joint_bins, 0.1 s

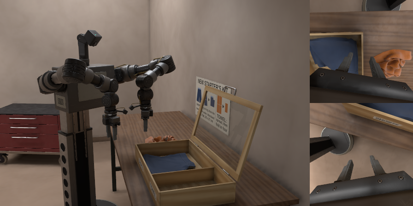R joints 108 10 -114 119 -64 6 -68, 419 -85 199, 0 0 -100, 100 -8 0, 50. L joints 106 21 -114 119 -67 5 49, 448 150 200, 0 0 -100, -68 73 0, 51. Torso joints 794. Base. Camera 1620 -991 717, -68 71 -22, 72 69 -1

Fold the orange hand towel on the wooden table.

128 128 128 128 128 128 128 117 128 128 128 128 128 128 128 117 128 132 128 141
